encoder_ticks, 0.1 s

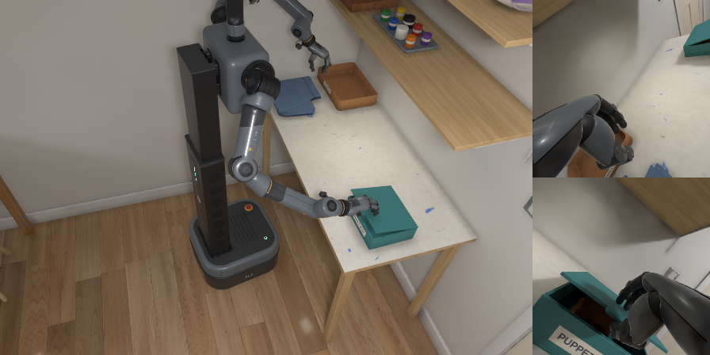R joints -37 31 14 85 -24 20 58, 358 -570 118, 52 -9 -85, 84 -13 53, 31, tips 17 25 122, 26 73 124, 6 72 123, -15 72 121. L joints 107 73 -125 109 -90 19 -158, 523 135 301, -1 0 -100, -82 57 0, 32, tips 17 -22 124, 26 -71 125, 6 -71 124, -15 -71 121. Torso joints 827. Base. Camera -484 -1340 1482, 30 60 -74, 90 -43 2
1627,2405,2204,3018,1775,2274,2713,31,17,25,122,26,73,124,6,72,123,-15,72,121,3267,2880,627,3291,1027,2267,253,32,17,-22,124,26,-71,125,6,-71,124,-15,-71,121,827,0,0,2048

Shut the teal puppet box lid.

1642,2390,2201,2987,1776,2292,2692,47,17,11,124,26,75,125,6,74,124,-15,75,121,3267,2879,628,3291,1027,2267,253,32,17,-23,124,26,-71,125,6,-71,124,-15,-71,121,827,0,0,2048
